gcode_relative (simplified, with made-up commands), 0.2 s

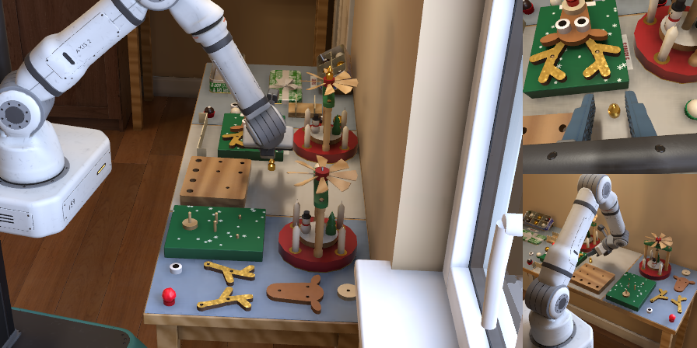R 528 280 69, -13 75 -64, 98 18 1, 33. Camera 940 -1465 1052, -21 84 -51, 97 25 2

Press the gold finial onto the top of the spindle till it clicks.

G91 G1 X0.5 Y0.3 Z-3.7
